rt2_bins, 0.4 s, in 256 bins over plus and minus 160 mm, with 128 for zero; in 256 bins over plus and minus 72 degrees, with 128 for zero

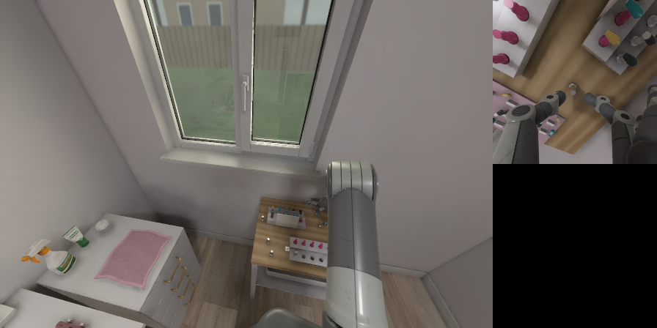R 679 -28 70, 4 4 -100, 74 67 6, 32, tips 0 -29 176, 30 124 157, 0 27 178, -30 125 157. Base. Camera 21 187 891, 74 28 -62, 35 -94 0

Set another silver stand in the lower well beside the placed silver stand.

0 128 127 124 128 128 128 210 128 132 128 128 128 128 128 125 128 128 128 128 128 128 128
